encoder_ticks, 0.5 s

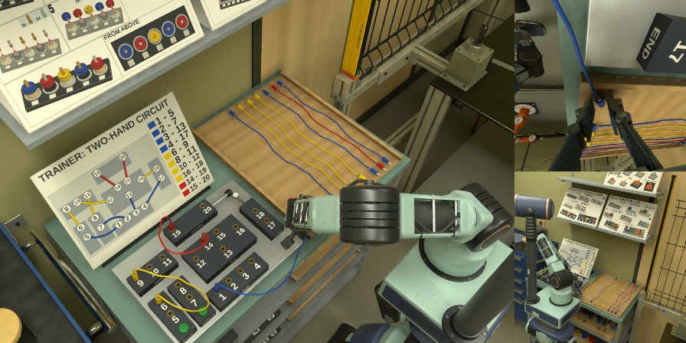R joints -74 52 -43 130 6 19 104, 371 61 36, 19 -50 -84, 93 36 0, 23. Torso joints 386. Base. Camera -26 697 1208, 42 -44 -80, -71 -71 1
1207,2639,1562,3529,2114,2263,3228,23,386,0,0,2048

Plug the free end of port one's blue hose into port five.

1207,2639,1562,3529,2114,2262,3228,0,386,0,0,2048
